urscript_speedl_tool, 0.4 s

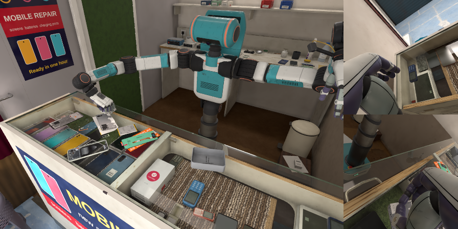R -350 594 921, -3 100 0, 98 3 -18, 0, tips 18 40 103, 20 52 102, 7 34 79, -8 30 71, -18 31 64. L 489 309 529, 0 100 0, 20 0 98, 93, tips 15 10 122, 21 -103 119, 4 -105 123, -13 -106 119, -28 -102 98. Camera 1550, 0 54 84, 100 0 0

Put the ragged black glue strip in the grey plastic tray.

speedl(in_tool([-0.002, 0.000, 0.028, 0.00, 0.00, 0.00]), a=5) # right
rq_move(254) # right
set_thumb([0.000, 0.000, 0.000]) # right
set_index([0.000, 0.000, 0.000]) # right
set_middle([0.000, 0.000, 0.000]) # right
set_ring([0.000, 0.000, 0.000]) # right
set_little([0.000, 0.000, 0.000]) # right
speedl(in_tool([0.000, 0.000, 0.000, 0.00, 0.00, 0.00]), a=5) # left
rq_move(0) # left
set_thumb([0.000, 0.000, 0.000]) # left
set_index([0.000, 0.000, 0.000]) # left
set_middle([0.000, 0.000, 0.000]) # left
set_ring([0.000, 0.000, 0.000]) # left
set_little([0.000, 0.000, 0.000]) # left
